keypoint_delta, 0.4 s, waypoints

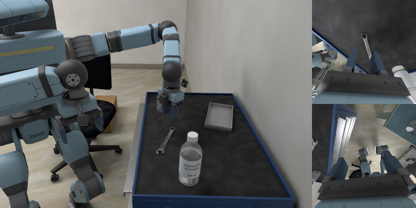R -212 399 566, 0 100 0, -82 0 -57, 94. L 59 490 823, 0 100 0, 67 0 -74, 36. Camera 742, 0 48 88, 100 0 0

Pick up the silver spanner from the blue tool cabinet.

R500500500 L493540475512499515487499483
